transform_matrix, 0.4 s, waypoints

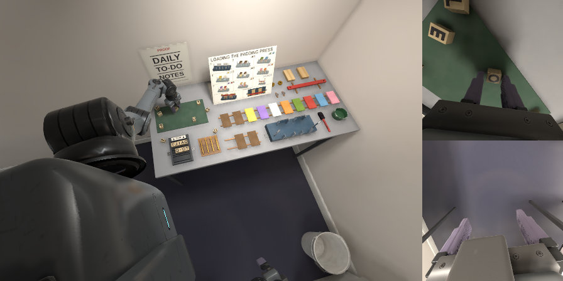R 275 -281 971, 0 0 -100, 0 -100 0, 94. L 211 686 832, 0 0 -100, 87 49 0, 36. Base. Head 66 69. Camera 183 51 1754, 15 33 -93, 91 -41 0
right matrix: 1.000 0.000 0.000 0.275 0.000 -1.000 0.000 -0.281 0.000 0.000 -1.000 0.971; gripper: 0.094
left matrix: -0.490 0.872 -0.002 0.211 0.872 0.490 0.004 0.686 0.004 0.000 -1.000 0.832; gripper: 0.036
base: 0.000 0.000 0.000
head: 1.150 1.199

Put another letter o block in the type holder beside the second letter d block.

right matrix: 1.000 0.000 -0.001 0.275 0.000 -1.000 0.001 -0.281 -0.001 -0.001 -1.000 0.971
left matrix: -0.489 0.872 -0.002 0.210 0.872 0.489 0.006 0.686 0.006 0.001 -1.000 0.831
